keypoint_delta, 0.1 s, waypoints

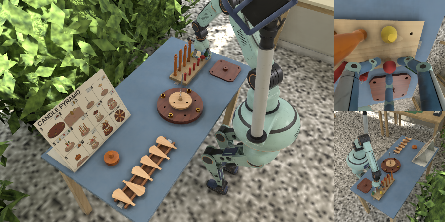R 234 1132 1426, 16 98 8, 88 -18 45, 43, tips 0 -29 146, 25 15 147, -26 15 146. Base. Camera 1186, 1 76 65, 100 -1 0

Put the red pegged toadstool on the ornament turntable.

R499502501498501496506499499t500500500i500500500m500500500 B501500500
